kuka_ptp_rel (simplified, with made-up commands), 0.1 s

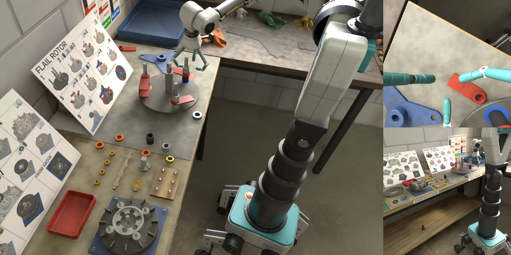R joints 81 55 -101 115 69 -84 -38, 528 -298 829, 3 -19 -98, -19 96 -19, 48, tips 0 -30 167, 27 15 167, -26 15 167. Torso joints 373. Base. Camera 112 736 1624, 24 -64 -73, -91 -41 5

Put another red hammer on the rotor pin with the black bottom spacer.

GRIP(47.9)
